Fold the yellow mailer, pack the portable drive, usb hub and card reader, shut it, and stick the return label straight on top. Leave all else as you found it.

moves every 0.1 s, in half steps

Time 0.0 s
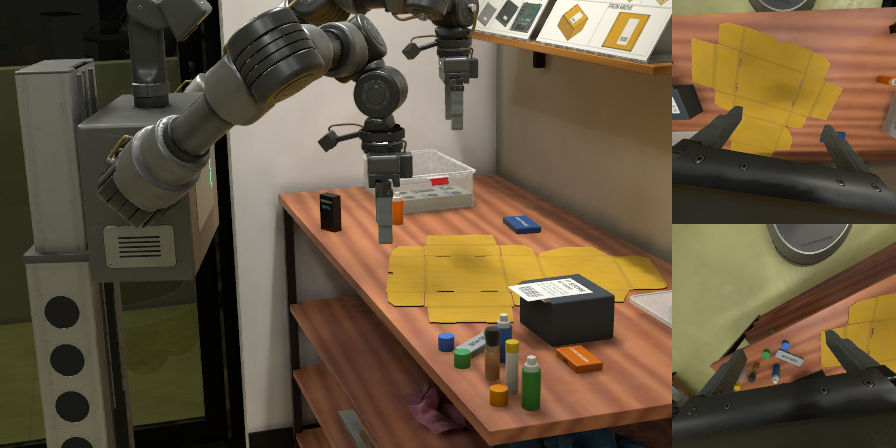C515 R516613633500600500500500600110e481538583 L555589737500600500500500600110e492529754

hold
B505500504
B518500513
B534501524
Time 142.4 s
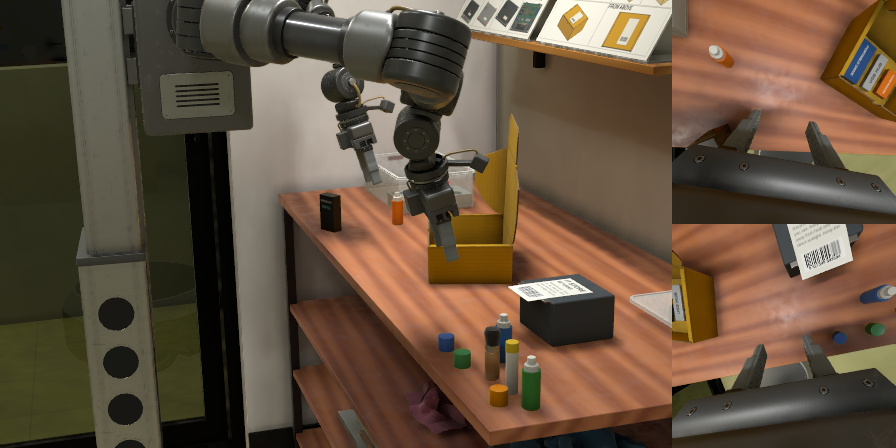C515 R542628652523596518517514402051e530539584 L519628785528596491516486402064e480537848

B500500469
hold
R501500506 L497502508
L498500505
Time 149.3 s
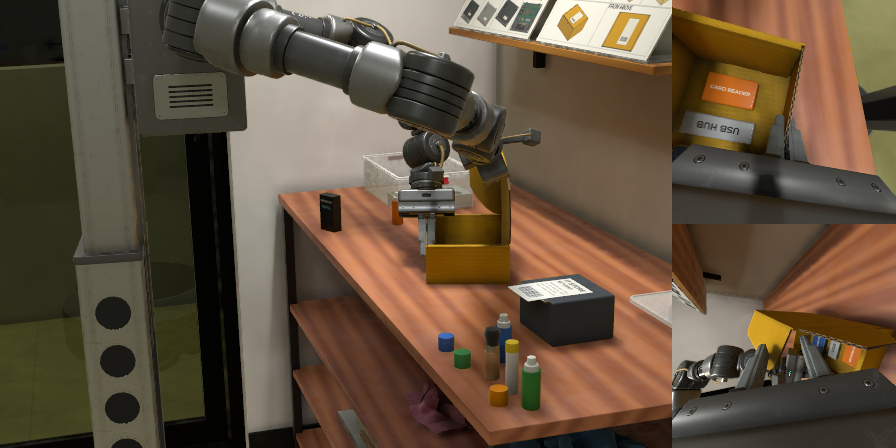C515 R569603713522542588531583453045e532553596 L541652730496586450400500509003e514557807

R484468433e472468440
R484468433e469466439
R490476456
R495492485
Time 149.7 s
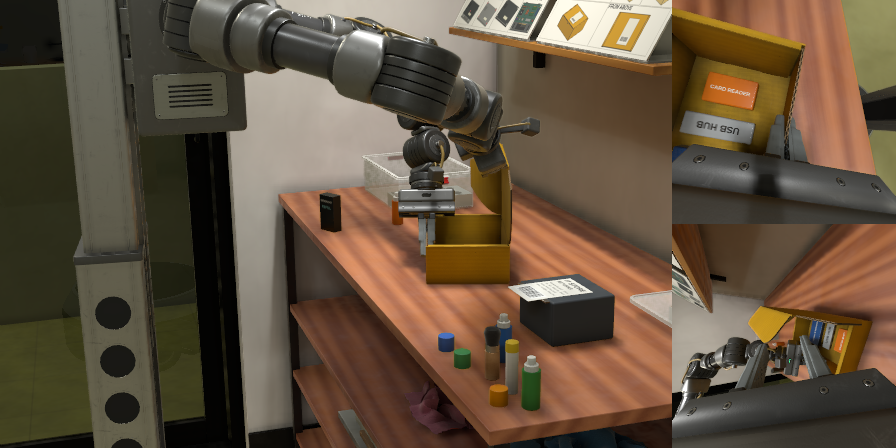C515 R566597700522542588530583453045e526547585 L541652730496586450400500509003e514557808

hold
hold
hold
hold
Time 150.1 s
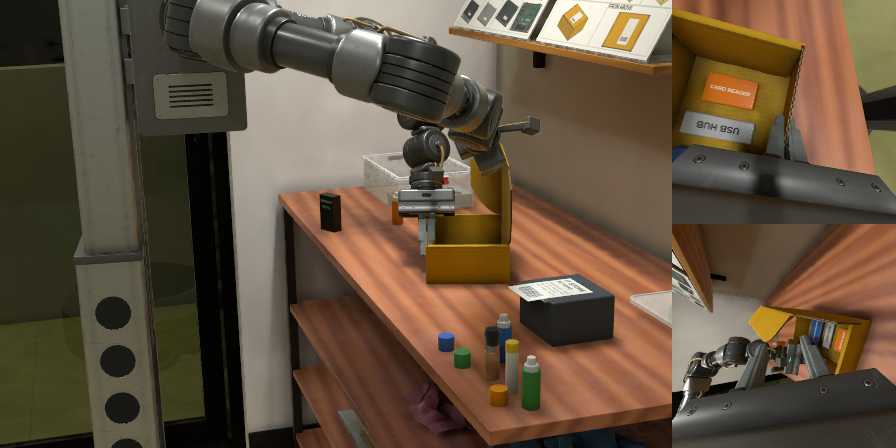C515 R566597700522542588530583453045e526547584 L541652730496586450400500509003e514557807

R501534484498506505480
R501564469497512512463
R502584457496516515500
R505580460496518515460
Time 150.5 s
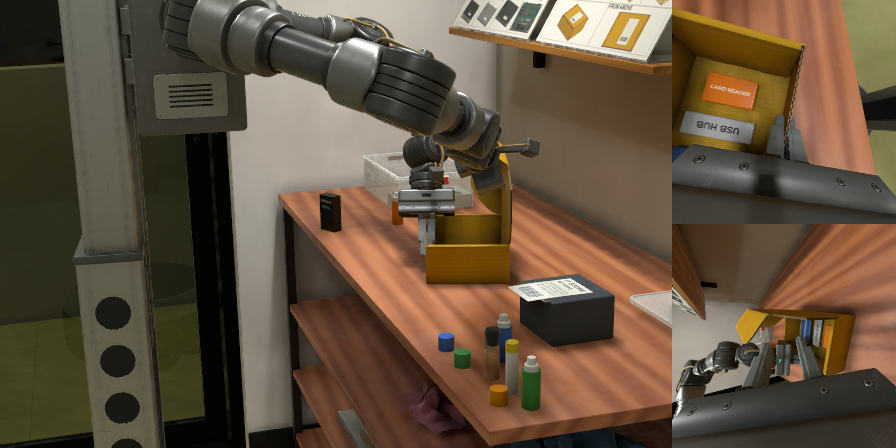C515 R566607695525545586521584450027e524552583 L541652730496586450400500509003e514557807

R519588471494518516500
R537592485493520519500e508534527
R551594496493520519500e519534544
R555586505494520516500
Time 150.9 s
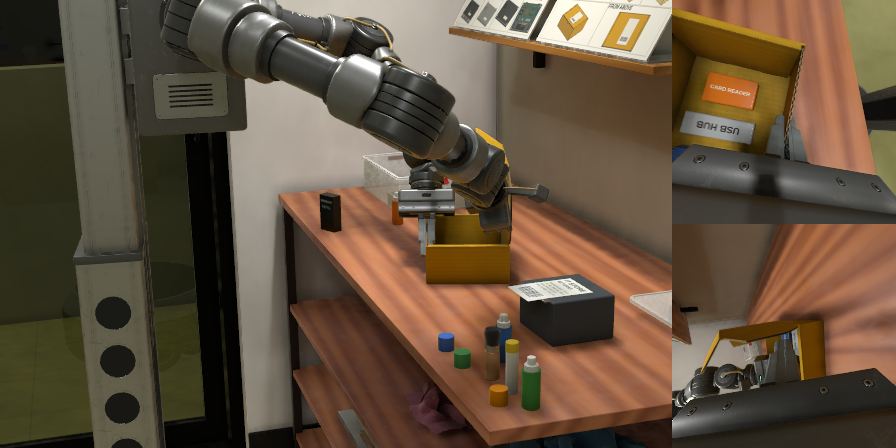C515 R573625691530552580504583445000e524559587 L541652730496586450400500509003e514557807

R554564534494514512500
R545534558496508506500
R515510546499504503500
R479502512
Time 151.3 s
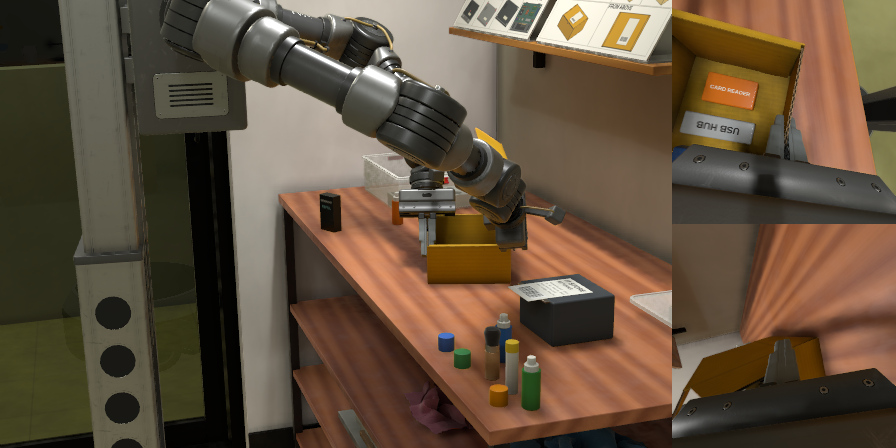C515 R581635698532555577495582443000e529565599 L541652730497587450400500507003e514557808

R458490500
R452484501
R451480510
R452478520
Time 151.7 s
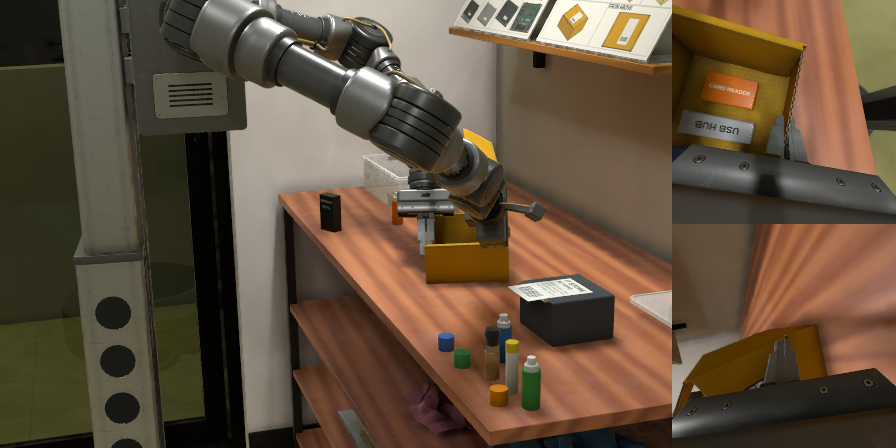C515 R572632699533556576495582443000e526565594 L540652730497587450400501509003e514557808

R450474535e504492500
R454472542
R465478552
R479486559
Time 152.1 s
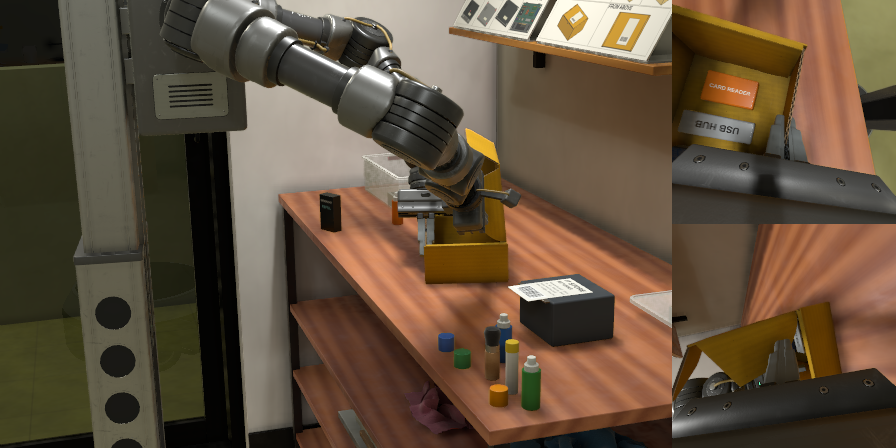C515 R564628706533555577495582443000e528564596 L540653730496587450400500509003e514557808

R498496561 L501506497
R512504558
R526510550
R533514537
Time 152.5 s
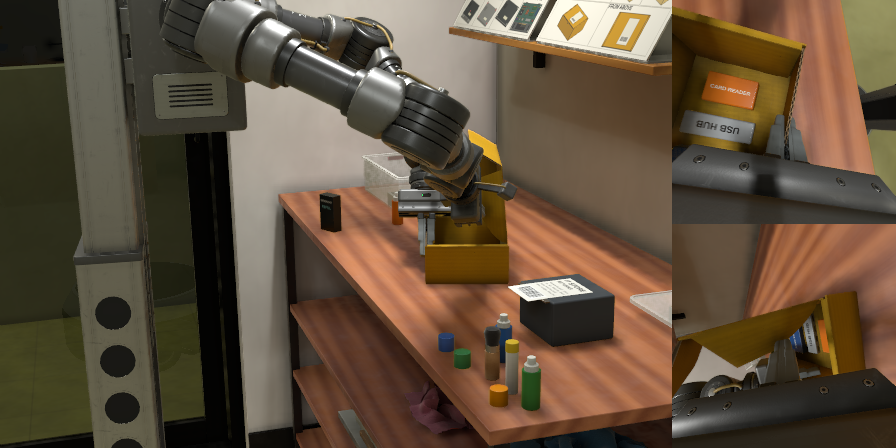C515 R565628717532555577495582443000e531566606 L540653730495587450400500509003e514557807

R540516523
R541516516
R543512511
R539508508
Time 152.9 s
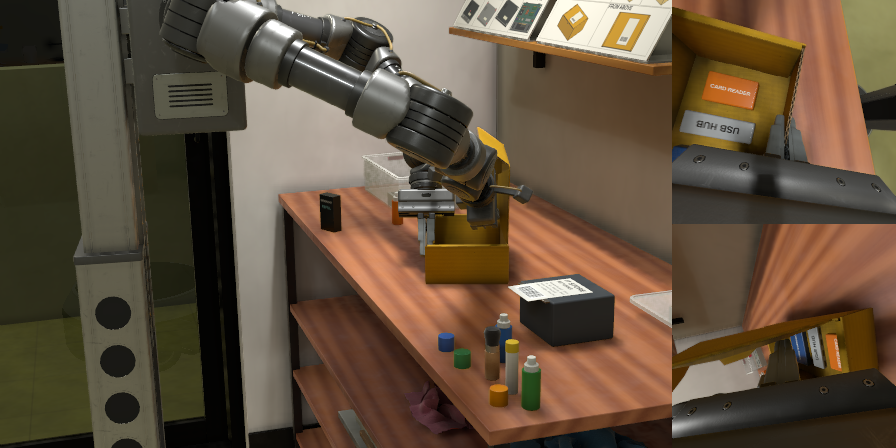C515 R573631722532555577495582443000e533568612 L540653730496587450400500509003e514557807

R528502502
hold
hold
hold
hold
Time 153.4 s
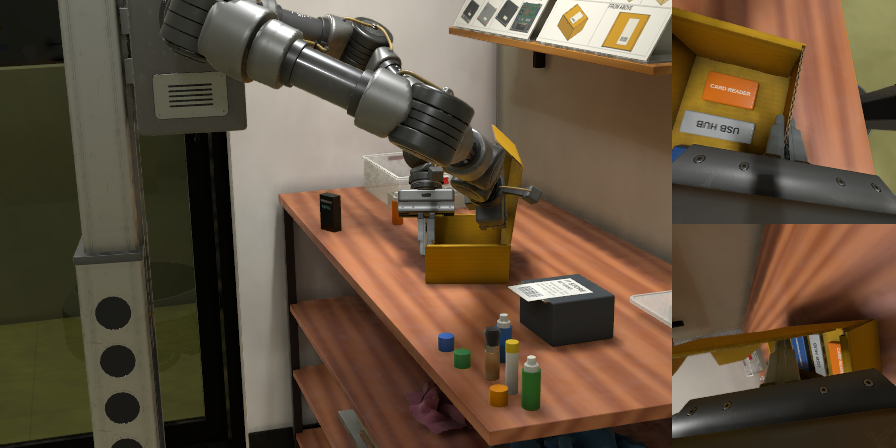C515 R576631722532555577495582443000e534568614 L540653730496587450400500509003e514557807

R497500499
R473500499e498498492
R445502500
R421502491
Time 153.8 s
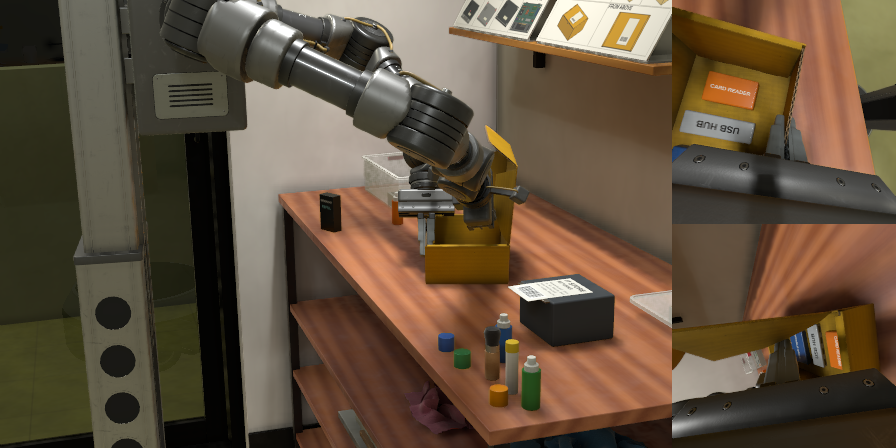C515 R569631722532555577495582443000e533568612 L540653730496587450400500509003e514557807

R417504479
R443504483
R479502492
hold
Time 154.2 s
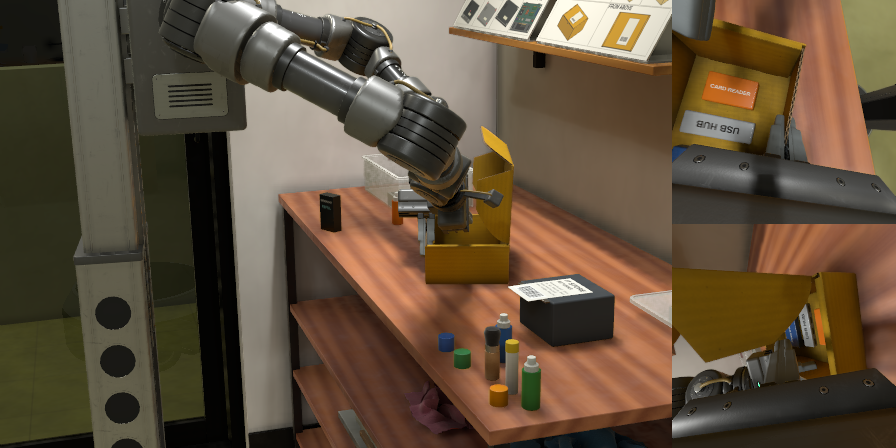C515 R559632719532555577495582443000e530570606 L540653730496587450400500509003e514557807

hold
hold
hold
hold
hold
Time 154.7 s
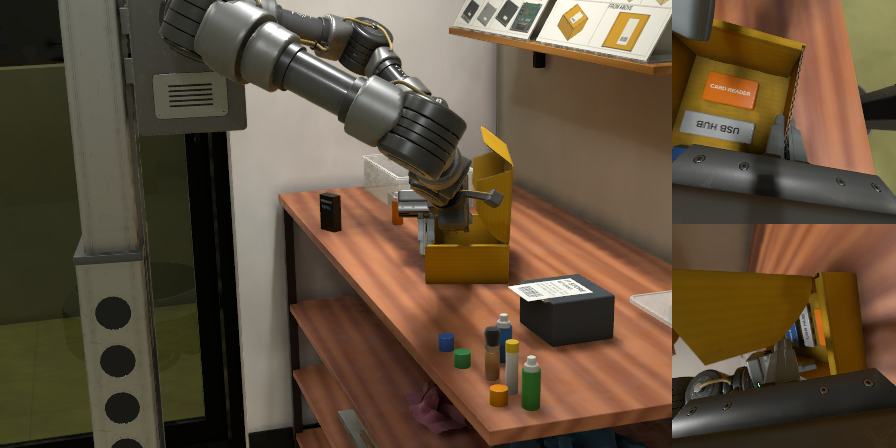C515 R559632719532555577495582443000e530570606 L540653730496587450400500509003e514557807

R487494477 L497504495500498500500
R473488453500498500500 L493500490500496500500
R463486431500496500500e476478432 L484500481500494500500
R455478424499492498540 L477500471500492500500
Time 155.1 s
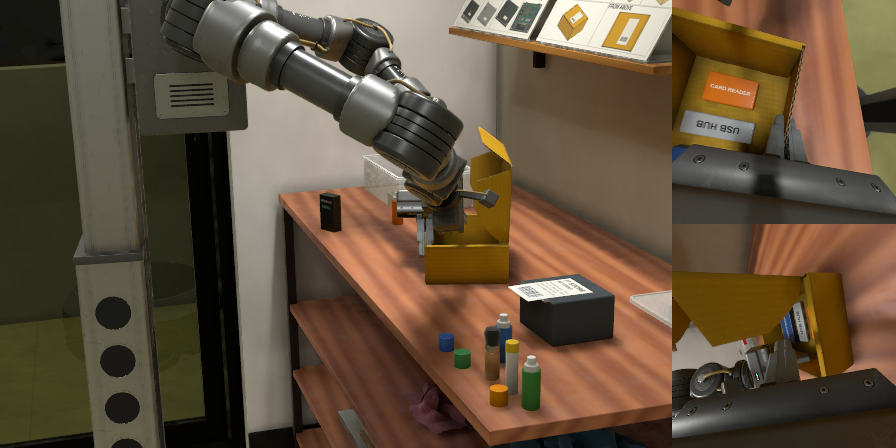C515 R555630711531555577496582443000e527568598 L540653729497587450400500506003e514558808

R446450415490484489540 L470500465500494500500
R445416413482474480540 L472500465500492500500
R459390428474464468533 L475500470500494500500
R478382453468458460500e509378467 L480500476500496500523
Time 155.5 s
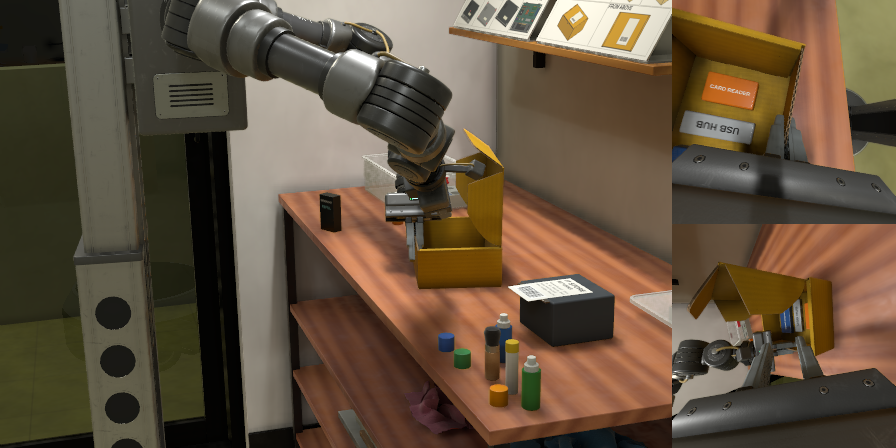C515 R545615694527560576516575435040e522553581 L534653722500587450400500500003e514560807

R504382489461454454500e538368515 L490500487
R528388522457450452500e560362556 L497494499
R547400553458448454500 L499466512
R559412569457448456500 L498436523
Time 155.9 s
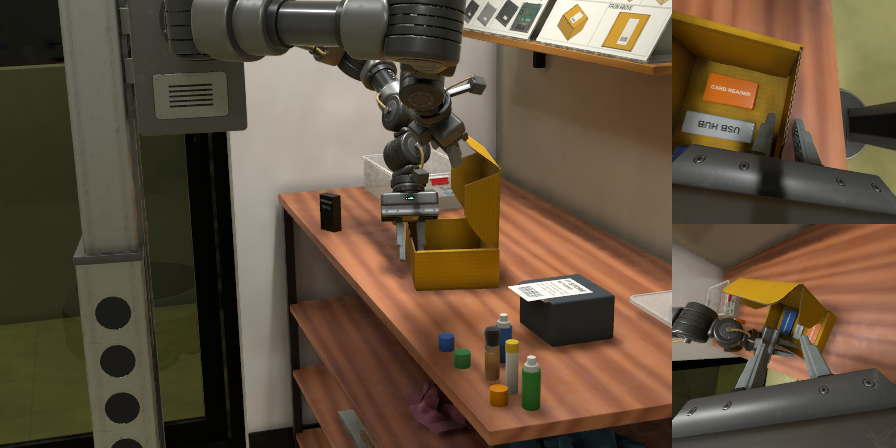C515 R549593696524571567559544432045e531527589 L533650721500587450400500499026e514559807

R565424580458448458500 L496420524
R568436587459446460500 L490422531498500501474
R570456591461448463500 L474444557484492499500e452474589
R572470596462448467500 L461472585469482495500e399510637
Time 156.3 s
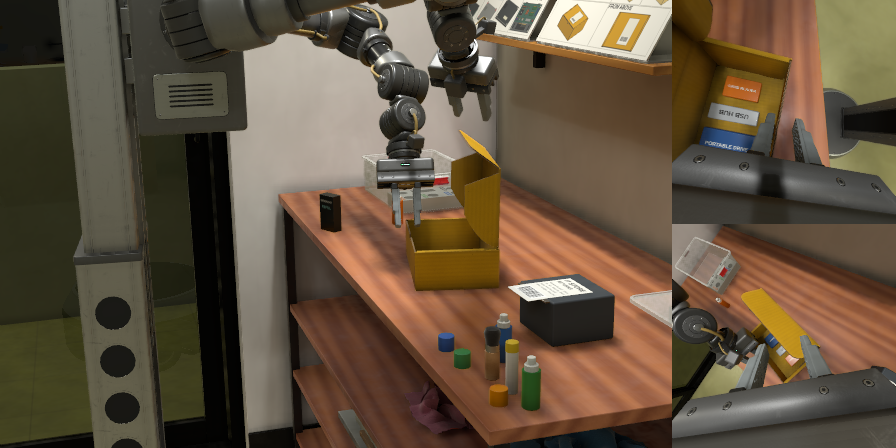C515 R562580713523581554589505454045e540508617 L531635728502585447400501498019e510550819

R571490603464448471500 L459512601455472495500e356550648
R567510608465448472500 L472538600448470494500e346568619
R557544597470454479500 L492552581455474495500
R547572580477464484500 L508548554467482496500
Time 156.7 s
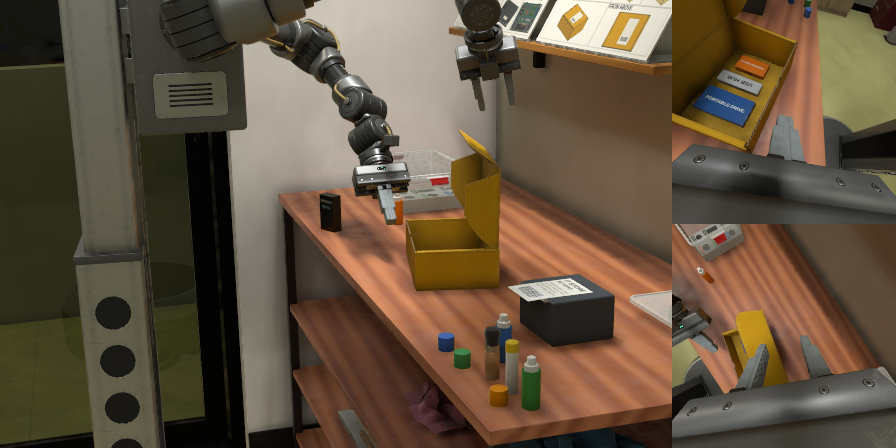C515 R576581735522589541598480491045e541503649 L524640748517564425402501478000e482561842

R530582550487480491500 L511530523481490498500
R517572527
R505544511
hold
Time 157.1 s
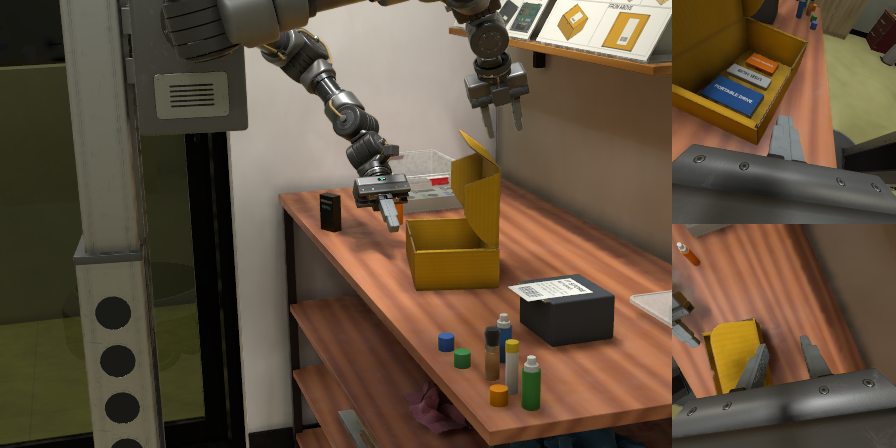C515 R580595743521590537597476501045e540512663 L526644751521557421403500474000e478565843

hold
hold
hold
hold
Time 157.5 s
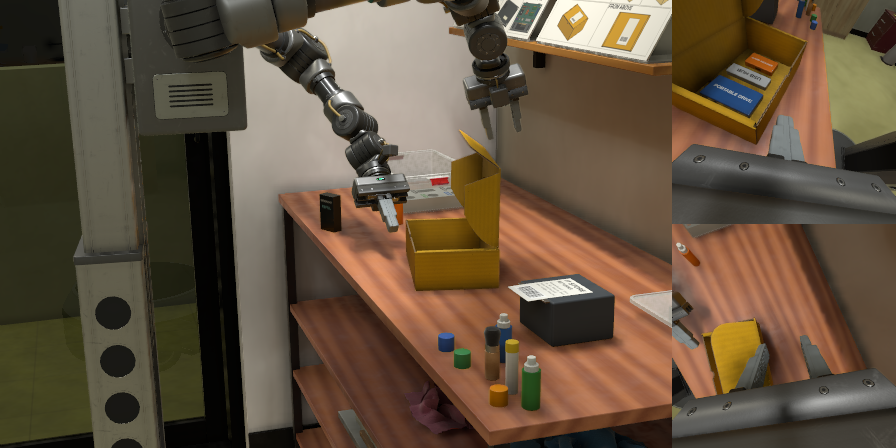C515 R580595743522590538597476500045e540512663 L526644751521557421403500474000e478565843

hold
L500500500
hold
hold
R485502501 L513504494
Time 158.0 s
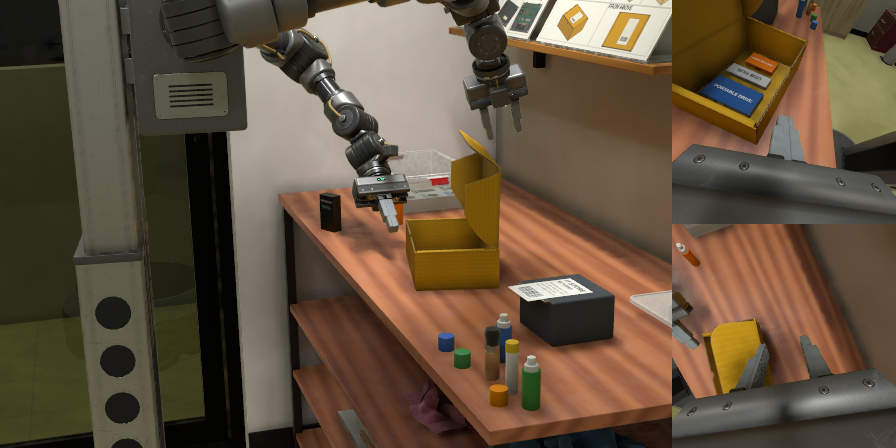C515 R580595743522590538597476500045e540512663 L526644751521557421403500474000e478565843

R467504500501498502508 L521506488500498500500
R448508503501498506500 L517504490
R436514501501500511515
R430524502499500516500e501504497
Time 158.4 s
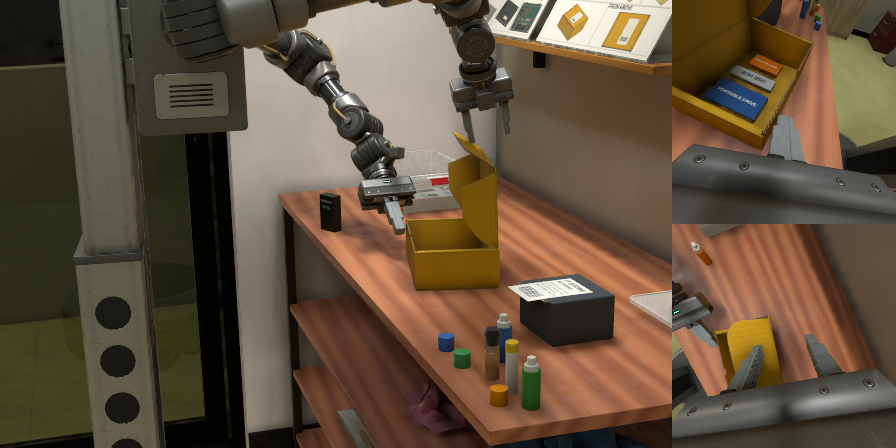C515 R571597743518591538598480501063e541512661 L529645749522557421404500473000e480566842

R432530501499500521511
R436536501500498522500 L500500500
R440542500500500524511
R444548498500500524500
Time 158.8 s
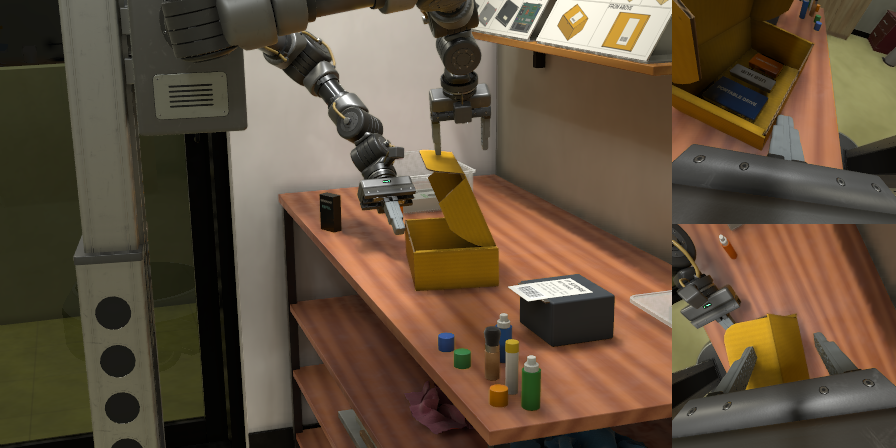C515 R557604743504593538600495501085e542516660 L529645750522557421404500473000e480566842

R450550497500500522510
R453556500499500521500
R461558501500500520506 L498498501
R469552499501500517500 L487496506
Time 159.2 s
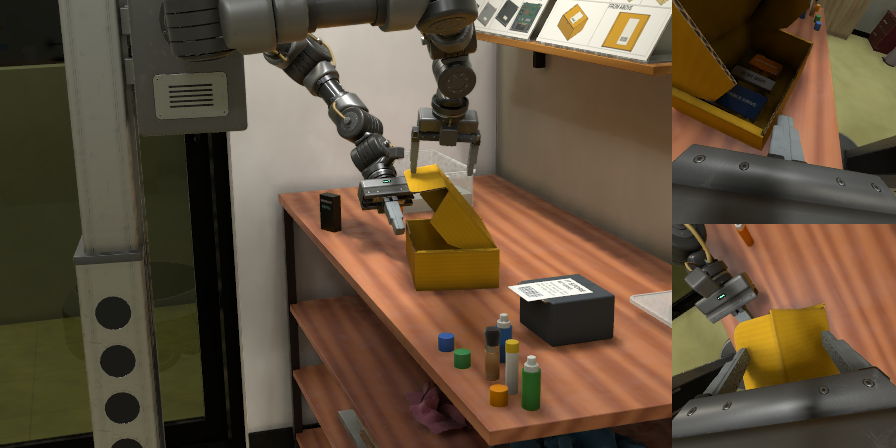C515 R548615743490592537599510501100e542526661 L529645749522557421404500473000e480566842

R479540499501500511500 L480492518500498504500
R488522499 L479480554500490518500
R493508499499498503500 L492468586498480534500
L530464592496472548500
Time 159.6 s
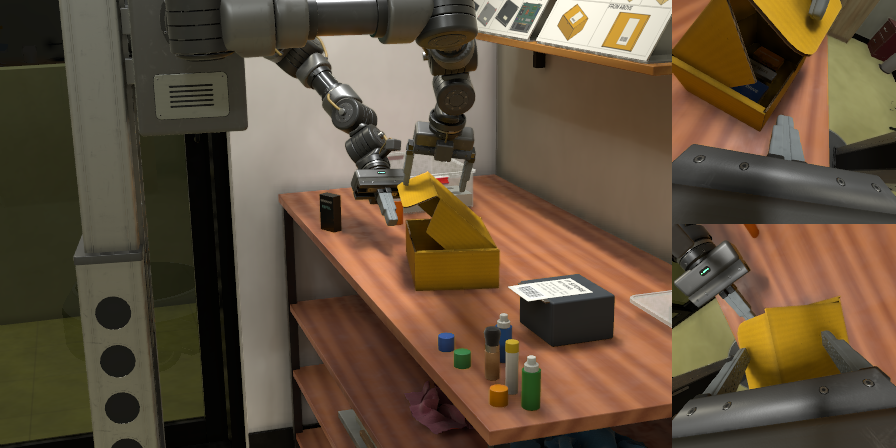C515 R545620743485591538599516501100e542531661 L525641759521559422407489466000e474560847

L568466574496466557500
L600470548499464558500
L614476526501464557500
L618482506502466556500e593482438
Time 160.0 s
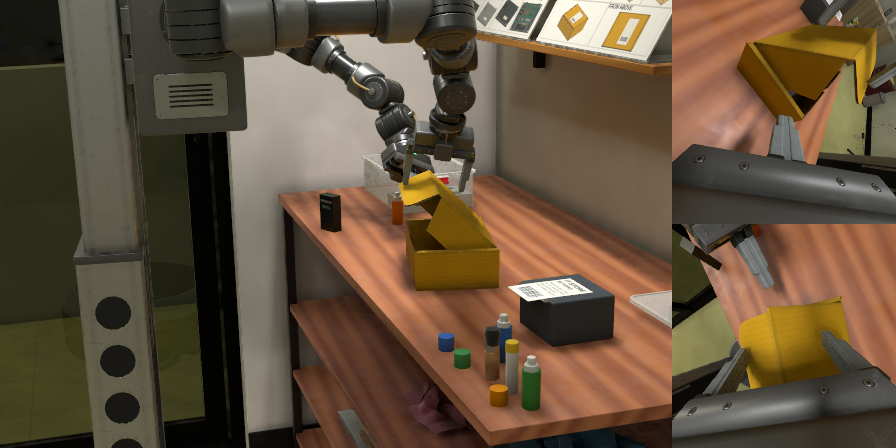C515 R545620743485591537599516501101e542531661 L543635771515564425429454447000e482555845

L618488493506464555500e606484421
L617494476508464554500
L607504460510462553500
L593512436511462552500
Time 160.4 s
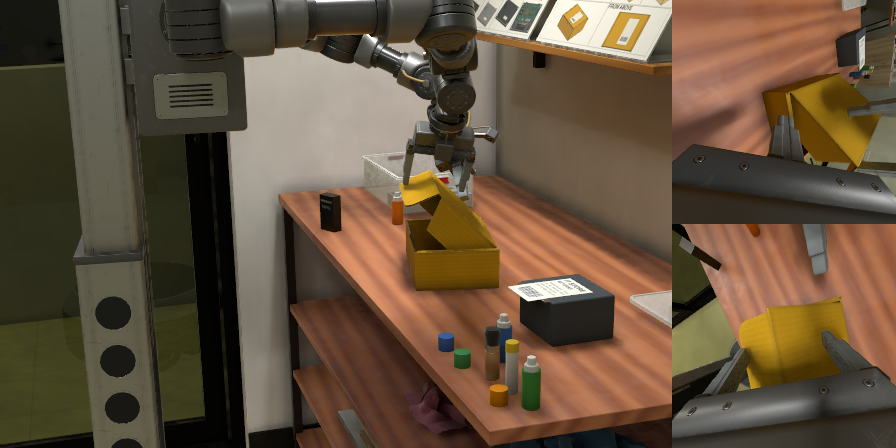C515 R545620743485592537599516501100e542531661 L566634768507571430467435431000e504553825

L571524422512464548500
L541528419510472535500
L515528433508482521500
R500500500 L501518464504492509500
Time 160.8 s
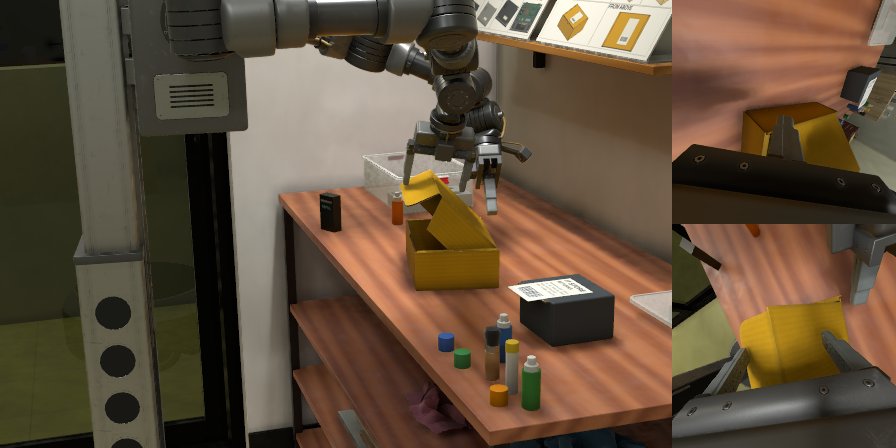C515 R545620743485591538599516501101e542531661 L576639753500576435499435424000e517556802

L498506487
hold
hold
R489498501500500491486 L495508494
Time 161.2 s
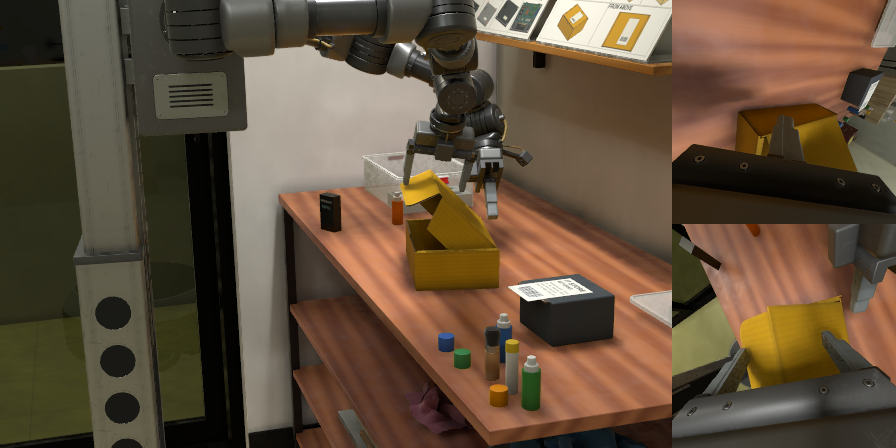C515 R545620743485592537599516502100e542530661 L576640751500576436501436424000e517556801

R479494501501502484500 L490518485
R480494500500500487500 L485526478
L484528476
L489524481
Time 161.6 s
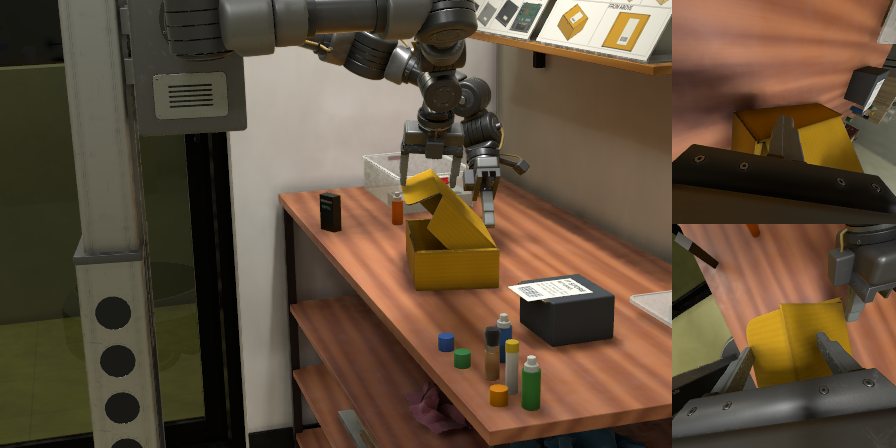C515 R542619743492592538600508501086e543529660 L573644747500576436501436424000e517560800

R500504500501500497487 L493518486
R500512500500500482500
R500522500500500467490
R502526499499500461500
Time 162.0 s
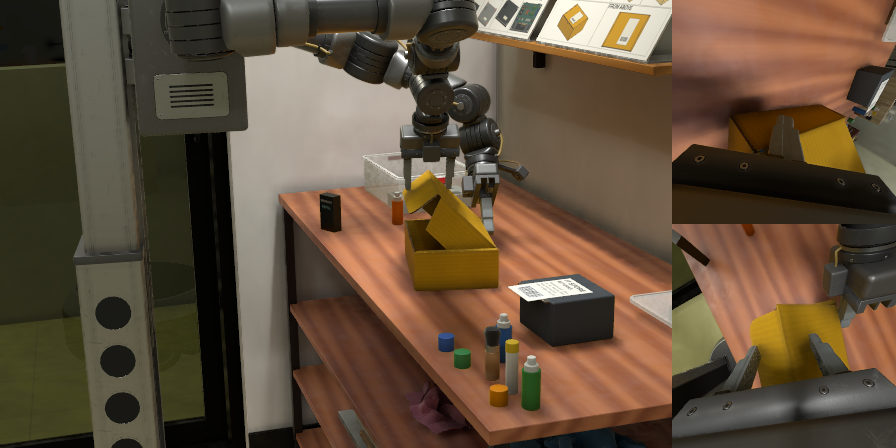C515 R542621743502593538600497501066e542529661 L573646745500577436501436423000e516561800

R500524500500500462490
R504520500500500467500
R504518500500500471490
R502522499500500480495
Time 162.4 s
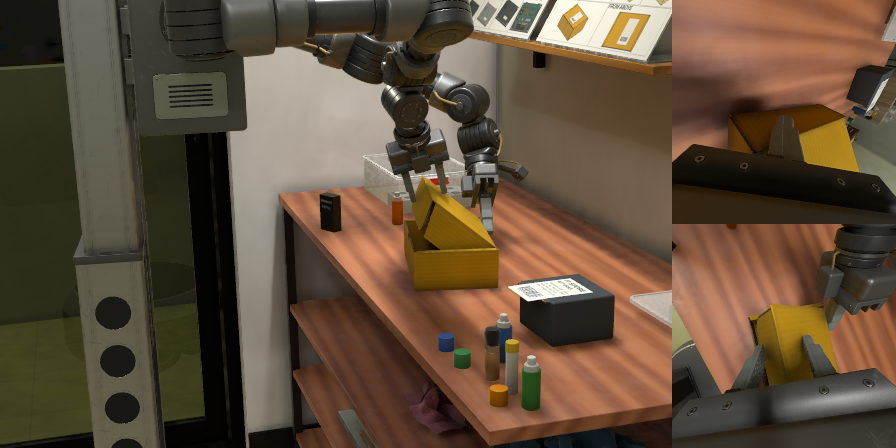C515 R543625743525589538596473501049e541530666 L573646745500577436501436423000e516561800

R496526500499500489490
R496530500
R498528501
R498518501500500500504
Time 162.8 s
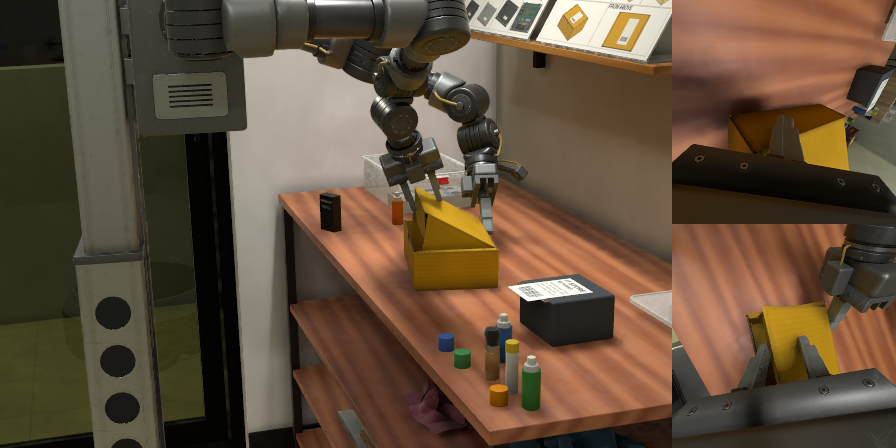C515 R541630743530588538595468501042e540534668 L573646745500577436501436423000e516561800

hold
R503508501
hold
R504502500
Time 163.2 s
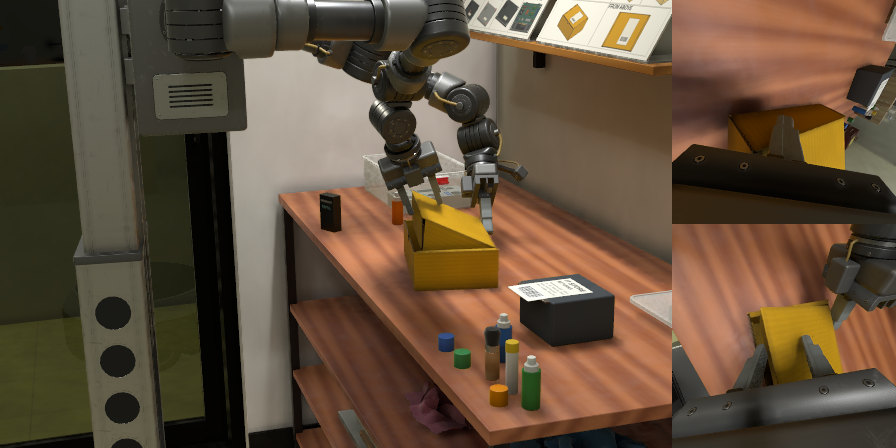C515 R541631743530588538595468501049e540535668 L573646745500576436501436424000e516561800

hold
hold
R503502501499500503500
R497506499500500504500
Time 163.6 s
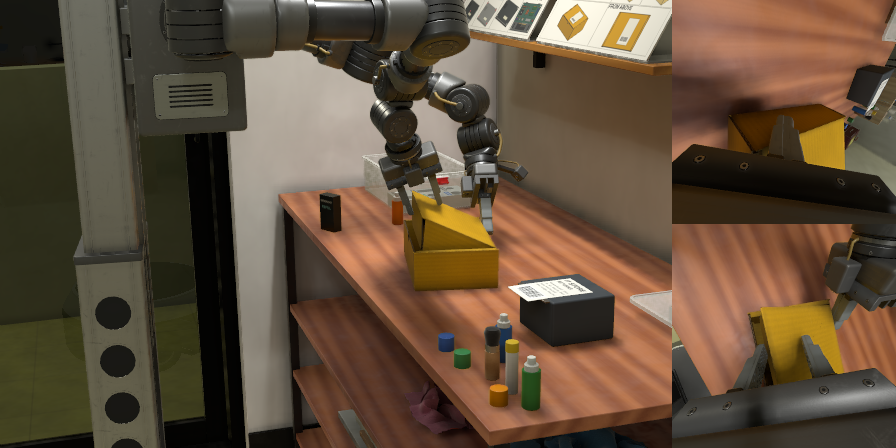C515 R541631743528588538595469502049e540535668 L573646745500576436501436424000e516561800

R493508499499500507500
R491510500500498509500
R491510500498498510509e502498499
R488512499497500512500
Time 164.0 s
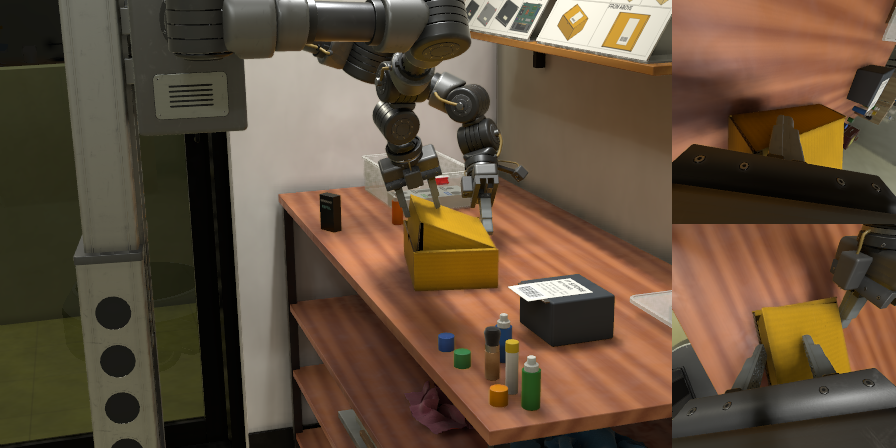C515 R539633743523590538597474502053e541536667 L573646745500577436501436423000e516561800

R487512500495500513500
R489514501495502513500
R489514501493502514500
R491514500492500515500
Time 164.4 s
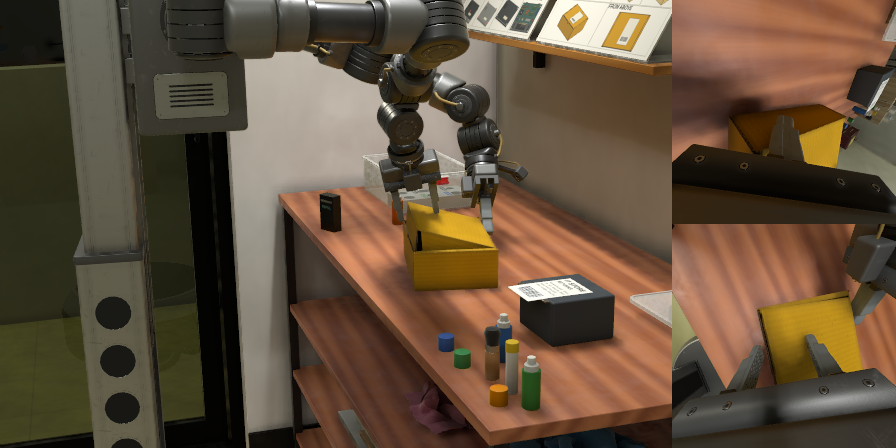C515 R537635743516593534598482502060e540536669 L573646745500576436501436424000e516561800

R491514500492500515500
R492514502491502513500
R492514502489502514500
R494514501488500512500
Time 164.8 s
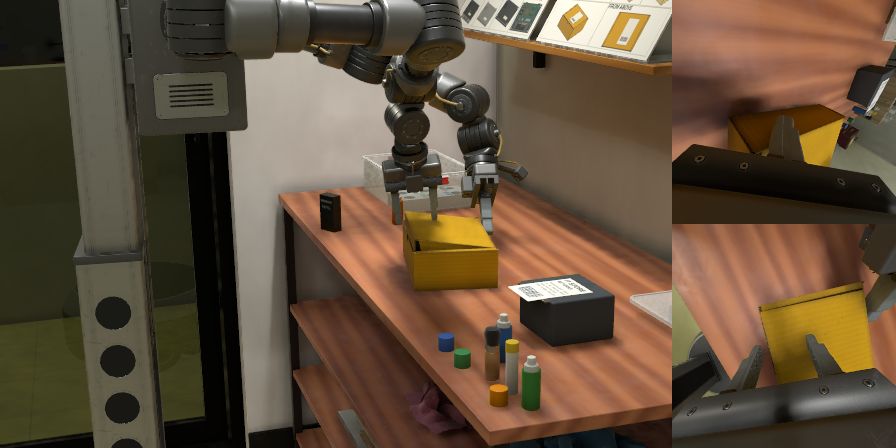C515 R536638743508596527600491502060e539538672 L573646745500576436501436424000e516561800

R496514500488500512500
R496514502487500510500
R496512502485500510500
R496512502485500510500
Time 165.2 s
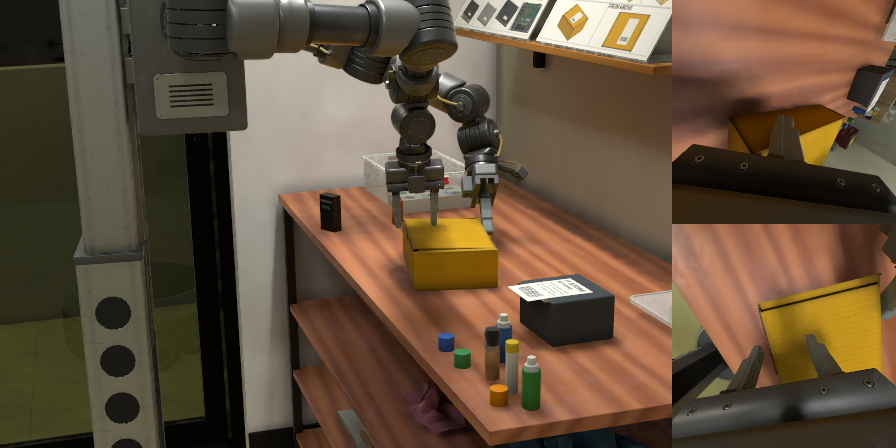C515 R536640743502599517600498503060e536539678 L573646745500577436501436423000e516561800

R498510501
R498510501
hold
hold
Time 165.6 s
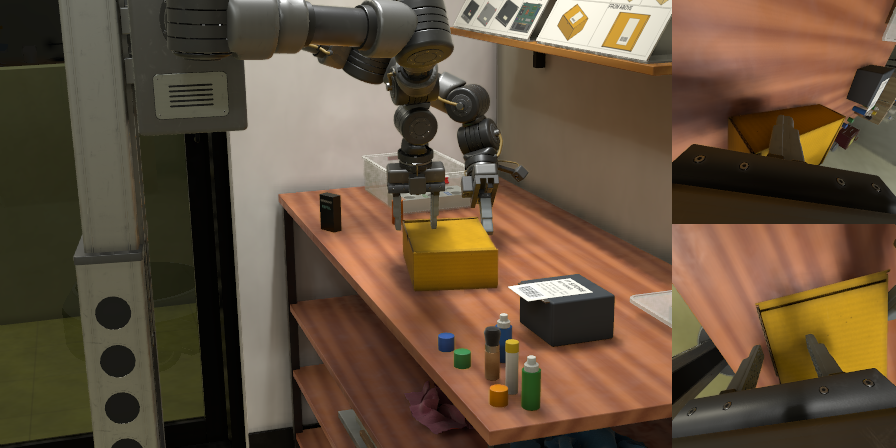C515 R536642743500599514600500502060e535539681 L573646745500576436501436424000e516561800

R498502501500500500500
hold
R498492501 L500494504
R498460501 L499476516
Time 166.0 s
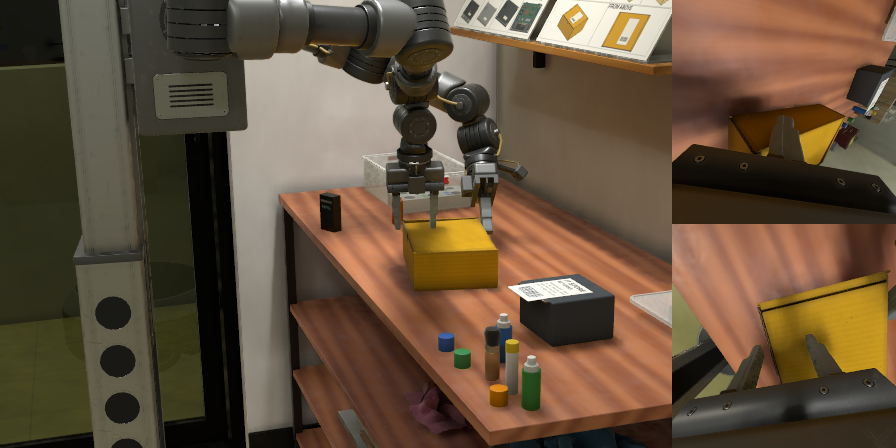C515 R536641743500599514600500502059e535539681 L573646746500576436501436424000e516561800

R499436494500504500476 L499456527
R498440472497514499500 L499446531
R496460444493528499500 L493442528504500498535
R495460416489546496500 L475426523514498498500
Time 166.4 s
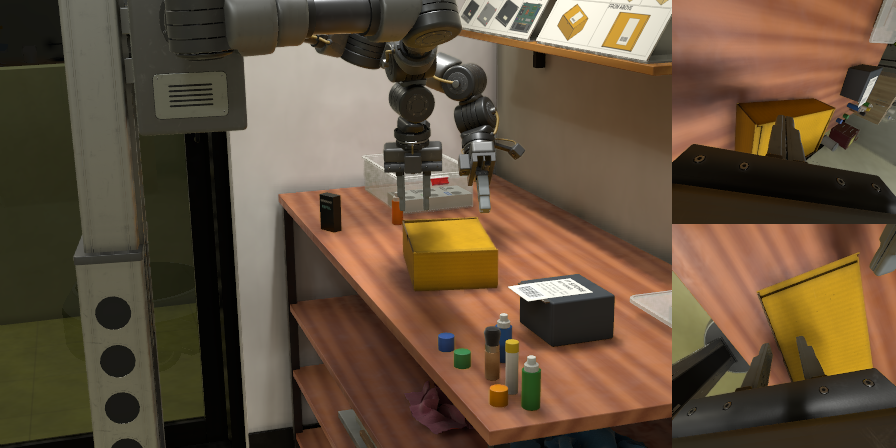C515 R535630735503599511599498489035e538531676 L572635752501578437501437422007e515555808

R499454399488560493500 L455412517527494496500
R497450391489568490500 L438408514539494493500
R497448391488570488500e511454453 L426414508547494491500
R497450391490572487500e504434463 L418424505553492490500
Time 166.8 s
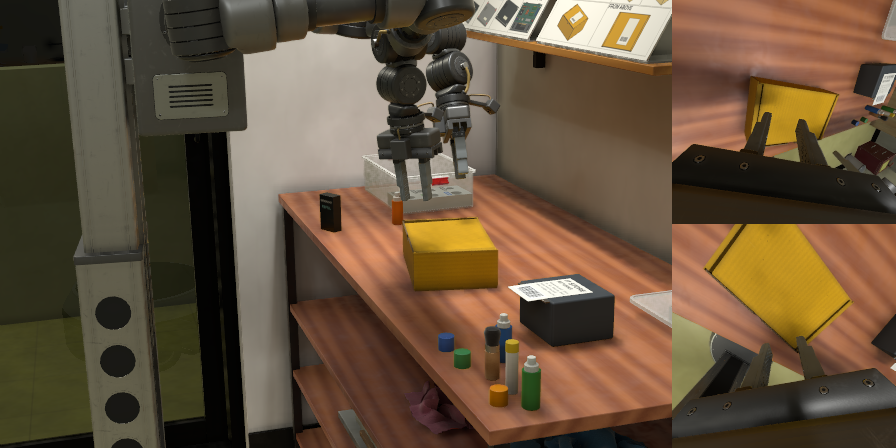C515 R535619714513599499583489445035e541523664 L559616754508592461502461408035e510541822

R500450392492572484500e496420473 L410436503557490489500
R501448389493572481500e490410478 L404444499558490488500e534400442
R496448389494570478500e489424477 L399452497558490488500e550376399
R496444389496566478500e483420479 L395456499557490490500e550360359
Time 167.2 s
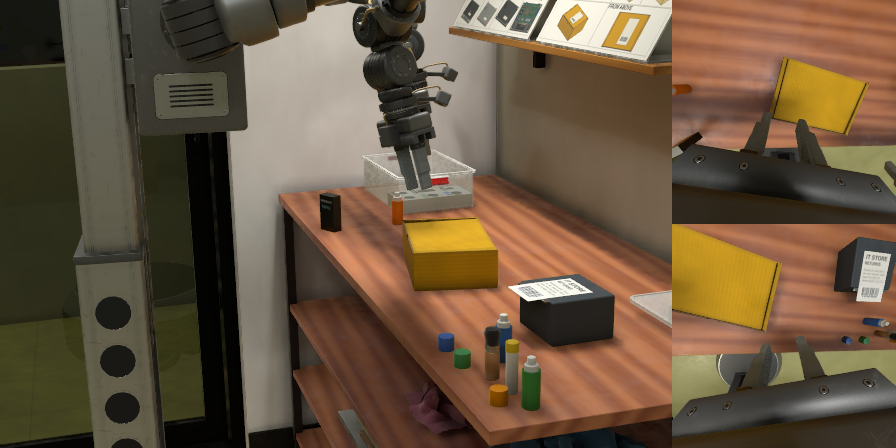C515 R535609692523596487544478413035e540507658 L539605754519598501508499400035e516521813

R494446394499560479500e480422481 L396462501553490490500e538368329
R494454412499548483500 L413472504543492493500e520390338
R493468439498532487500 L436482506530494497500e504424368
R498482472 L466492507515496499500e498458426
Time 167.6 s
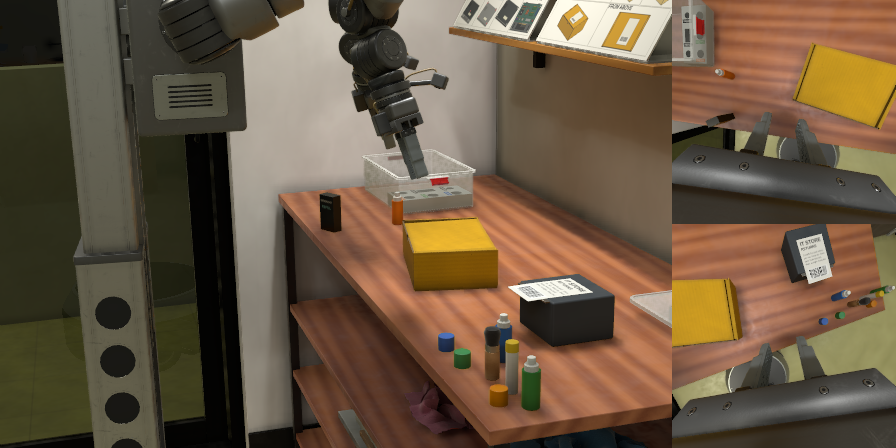C515 R534600675530593480514475404035e537495653 L523600754523594527513525404035e521499783

R501494493
R502500504498502501500 L500502504501500502500
R501502502
L499500498
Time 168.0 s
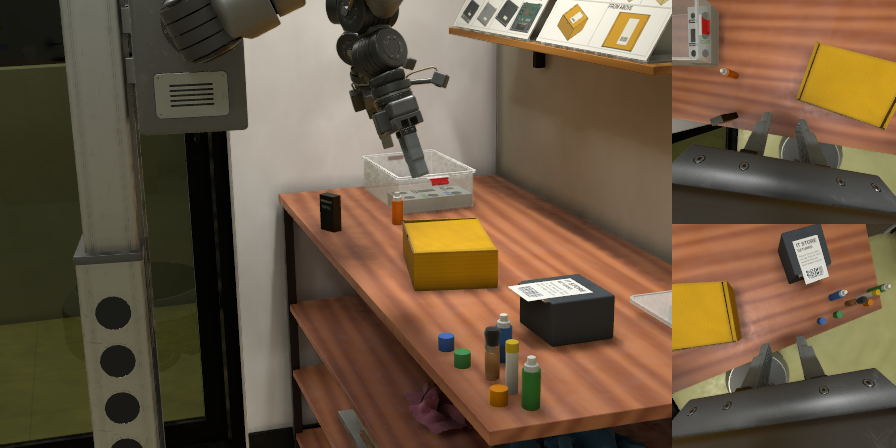C515 R534600676529593478513474404035e537494653 L523600755522593528513525404035e521497779

hold
hold
R500500500 L499500498
R500500500 L499500498
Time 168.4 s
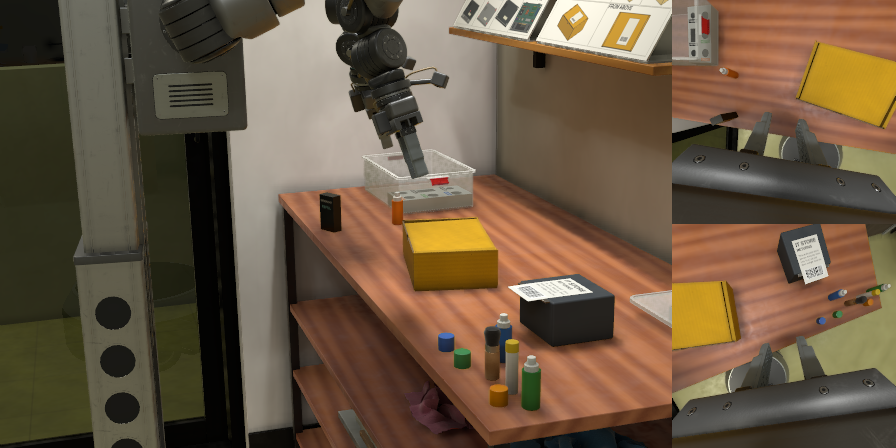C515 R534600675529593479513474404035e537494653 L523600755522593528513525404035e521497779

hold
hold
B499500498
B492500489
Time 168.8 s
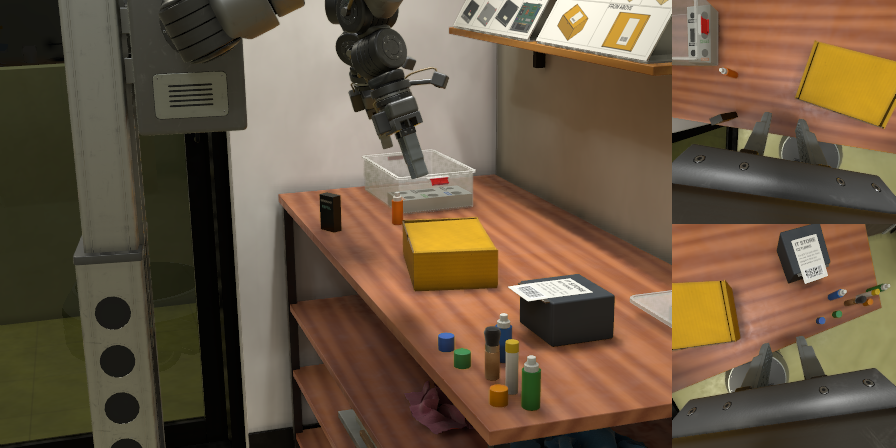C515 R533600675529593478513474404035e537494653 L523600754522593528513526404035e521497779

B480500474
R495498498 L496498497 B467501457
B457502442
R487494491 B451503432
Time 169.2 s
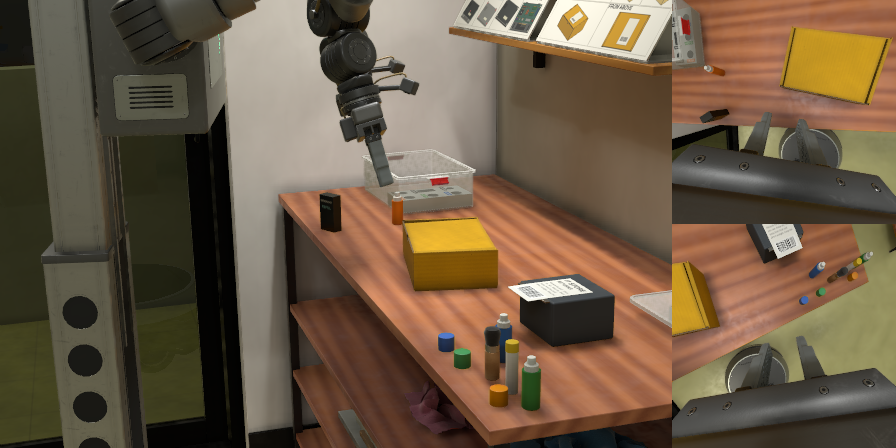C515 R515600660526593475500474403035e519494640 L515600740526594525500525403035e517497767

L493496494 B447504428
B445504427
B448503433
B454503441
